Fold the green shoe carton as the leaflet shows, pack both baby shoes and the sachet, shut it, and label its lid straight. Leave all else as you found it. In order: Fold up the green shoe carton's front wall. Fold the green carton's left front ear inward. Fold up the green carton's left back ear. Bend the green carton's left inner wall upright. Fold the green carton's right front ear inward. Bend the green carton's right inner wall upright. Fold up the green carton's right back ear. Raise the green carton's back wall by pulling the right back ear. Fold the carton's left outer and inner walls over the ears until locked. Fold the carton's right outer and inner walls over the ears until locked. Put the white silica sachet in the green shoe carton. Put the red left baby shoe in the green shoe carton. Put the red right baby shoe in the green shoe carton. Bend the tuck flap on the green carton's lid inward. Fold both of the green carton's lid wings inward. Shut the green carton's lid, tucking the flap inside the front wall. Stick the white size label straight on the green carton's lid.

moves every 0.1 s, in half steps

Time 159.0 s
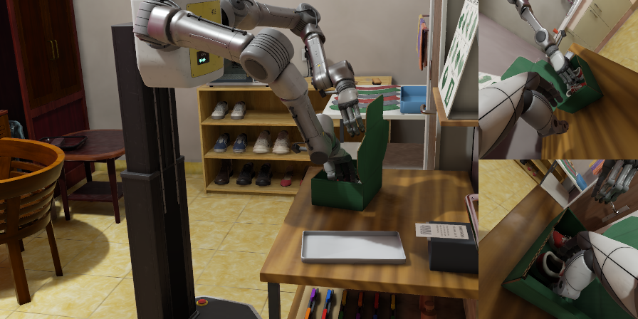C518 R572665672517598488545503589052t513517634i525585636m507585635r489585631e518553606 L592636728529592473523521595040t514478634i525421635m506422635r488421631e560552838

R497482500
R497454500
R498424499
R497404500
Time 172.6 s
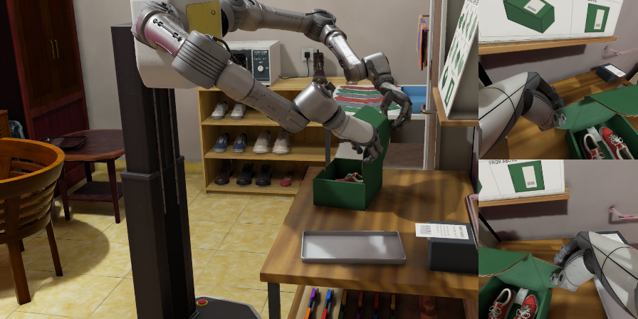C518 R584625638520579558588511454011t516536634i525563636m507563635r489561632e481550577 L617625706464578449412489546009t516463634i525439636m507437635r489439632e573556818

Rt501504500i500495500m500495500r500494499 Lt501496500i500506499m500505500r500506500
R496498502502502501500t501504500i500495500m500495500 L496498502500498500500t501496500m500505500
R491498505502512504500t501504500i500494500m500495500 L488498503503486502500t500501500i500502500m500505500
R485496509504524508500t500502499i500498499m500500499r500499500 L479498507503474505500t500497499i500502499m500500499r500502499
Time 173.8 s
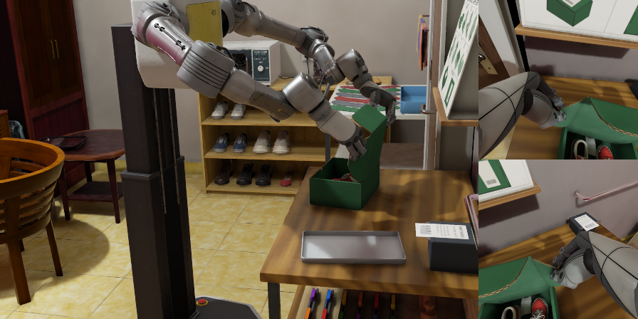C518 R579625642536578551558524422000t517541634i525555635m506557634r489557631e484555579 L609625707484578440403477497000t517459634i524445635m506443634r489444632e566572822

R491496521506532502500t501513495e514552521 L475498493498466509500t501487495
R491498521506532502500t501513495e510562523 L475498493498466509500t501487495i499508497
R493498522508532503500t501513495e513560526 L475498490499464507500t501487496
R494498523510532503500t500513496e513564531 L476498488501464506500t501487496
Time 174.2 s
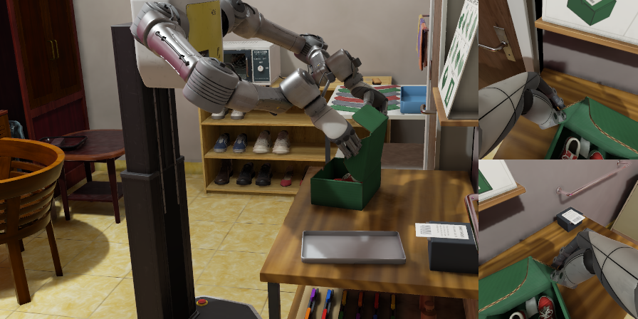C518 R578624646547577544536529411000t517541634i525556635m506557635r489556631e485566584 L605624706497577436409472469000t517459634i525444635m506443634r489445631e565579818

R496498525510532503500t500513496e513568536 L476498486500464503500t501487496
R496498525509532502500t500513495r500499500e513570541 L477498484500464503500t501486495
R497498523510532500500t500513495e512572546 L478498483500464503500t501486495
R497500523510532497500t500513495i498493497e510572549 L477500484499464502500t501486495
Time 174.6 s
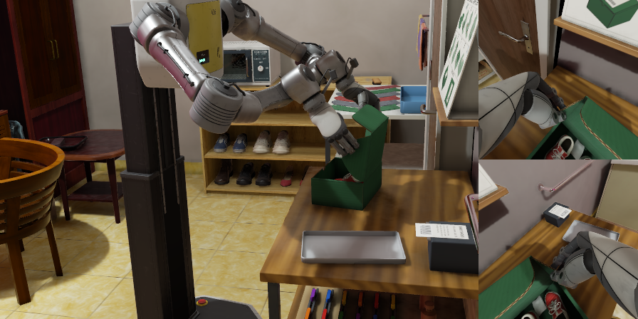C518 R577624650554575537514535408000t517540634i525556635m506557634r489556631e487580591 L602624704512577438421470447000t517459634i525444636m506443634r489445631e565587808

R490504528507530491500t500514495e499580553 L470504486495466496500t500486495e479560450
R481508531505528484500t501514495e485586557 L462510490490470490500t500486495e457578458
R477512533503524480500t501515495e474588558 L458514495487472487500t500486495e443586462
R478516534505522478500t501515495e465592567 L458516495487472487500t500486495e436584462
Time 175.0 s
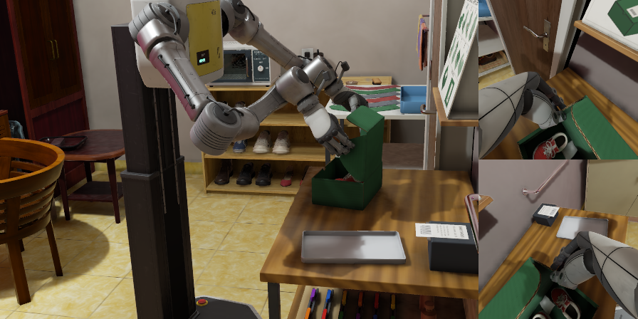C518 R574625655567569527499538407001t517539634i524556635m507558635r489556631e484597602 L597625703531572439434471431000t517460634i525444636m506443634r489445631e558601800

R479518532507522475500t501515495i499494498e455596576 L462518493484472488500t500486495e430580462
R482520529507520475500t501516495e445592579 L465520493484474488500t501486495e427574467
R477526525503512474500t501517495e438576565 L464526497487482484500t501486495e424564480
R473532522499504476500t501517495e429560548 L463532504491488480500t501486495e424554496
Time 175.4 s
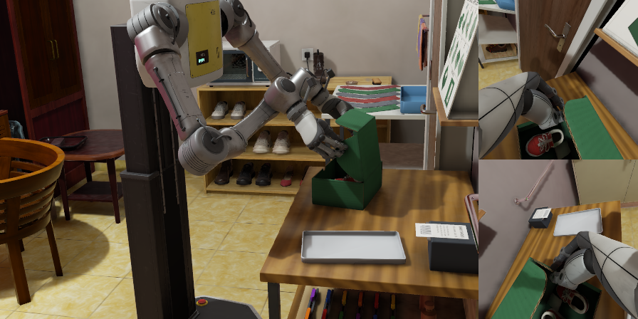C518 R571628659580558519492541409004t516537635i524556635m507559635r489557632e474615616 L592628703548563439444469423001t517460634i525444636m506443634r489444632e543616794

R469538519496500476500t501518494i499495498e422550540 L464538507495492478500t501486495e424546506
R471540518493496477500t501518494r500498499e419546538 L465540508495496478500t501486495e424540509
R474542513492490481500t501518494i499496498e420534526 L470542509499502479500t501486495e431532516
R477542507490484484500t501518494e427520511 L477542510506506479500t501486495e439522523
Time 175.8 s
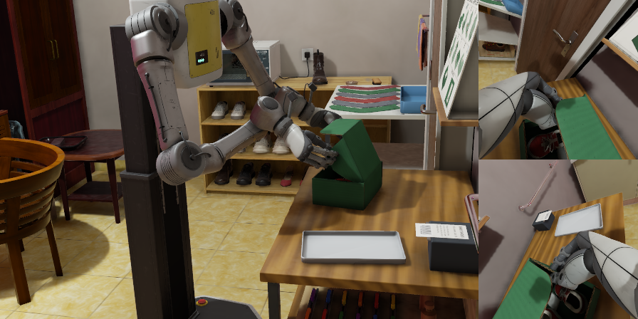C518 R565634662588545516499536407004t516537635i524555635m507559636r489558632e458624623 L585634705561552440444475421000t517460634i525444636m506443634r489445631e527624797

R479540504487482487500t501518494m499493497e433512503 L481542511509508479500t501486495e445516520
R480538502486482492500t501517494e442508502 L483540509508508481500t500486495e451514520
R488524503492488497500t501517494e463504501 L488528506506506489500t500486495m500501500e470508512
R493510502498494499500t501517494 Lt500487496
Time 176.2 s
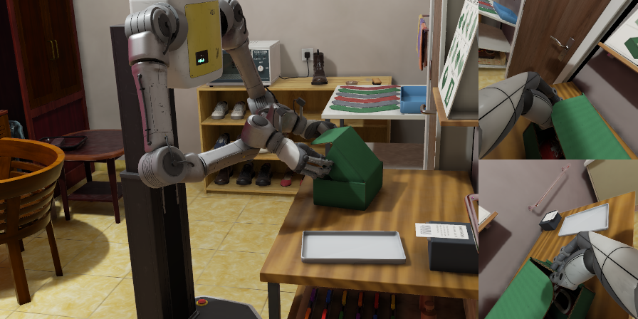C518 R561641662590539521511525404005t516537635i525557635m506560636r489556632e447626624 L582641708566545440438489422000t517459634i525444636m506443634r489446631e518627801

Rt501517494i499494498r500499500 L500506497502502501500t500487495
Rt501517494m500492496 Lt500487495
Rt501513496i499496498m500494497r501500500 Lt500487495
Rt500504499i499498499m500498499r500500499 Lt500487495
Rt500499500i499500500m499500500 Lt500487495
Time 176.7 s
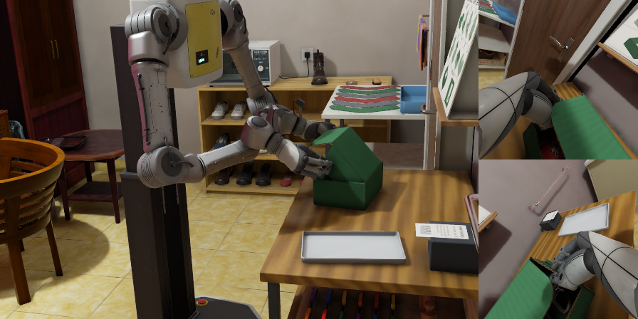C518 R561642662590539521512525404006t516536635i525557634m506560636r489556631e446626625 L582641708567545440438489423000t517459634i525444636m506443634r489446631e517627801

Ri500501500m500501500r499501500 Lt500487495
Ri500501500m500501500 Lt500487495
Rt500500499i500501500m500502500r500502500 Lt500487496i497509496m500502499
Rt500497500i500503500m500503500r500504500 Lt500487496
Rt499494499i500509500m500508499r500509500 Lt500487496
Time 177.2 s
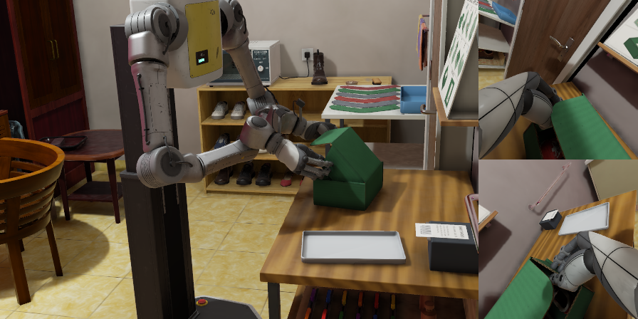C518 R561642662589539522512526404010t516534634i525560635m506563636r488559631e446626624 L582641708566544440438489423000t517459634i524444635m506443634r489446631e517627801

Rt499492500i500515500m500510499r500513500 Lt500487495r500501500
Rt499491500i500516501m500511500r500513500 Lt500487495
Rt498491500i500512500m500510500r500512500 Lt500487495i499508497
R499498502t498490500i500509500m500510500r500512500 Lt500487495r500502499
